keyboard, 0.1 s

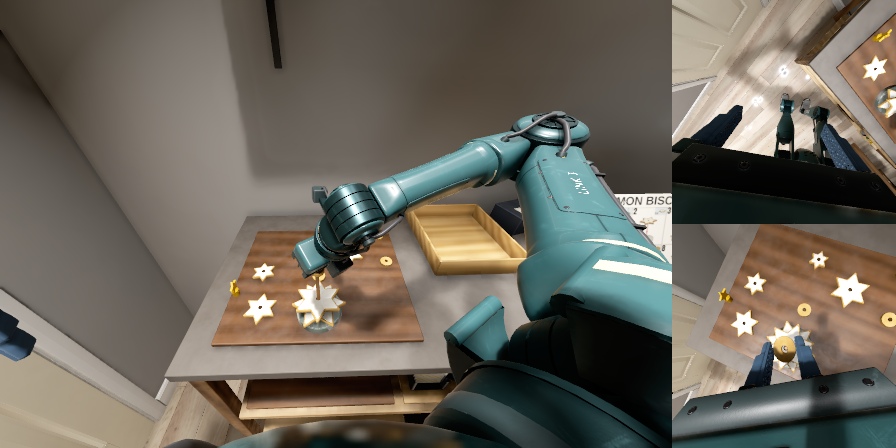R -40 336 315, -29 87 40, 81 0 59, 30. L -358 221 72, 0 100 0, 84 0 54, 110. Base. Head -32 36. Camera 512, 0 59 81, 100 0 0

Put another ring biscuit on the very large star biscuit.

R> f2 x1
